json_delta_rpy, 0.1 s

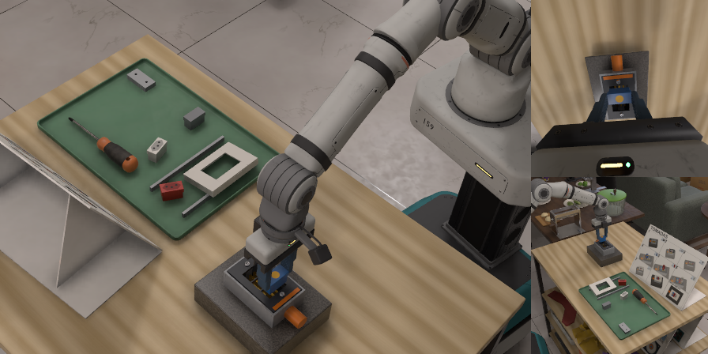R 704 113 134, 0 0 -100, 99 12 0, 42. Camera 1292 722 1320, -44 -49 -75, -79 61 6

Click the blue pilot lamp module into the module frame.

{"arm": {"position": {"x": -0.3, "y": 0.5, "z": -2.9}, "grip": 0.29}}
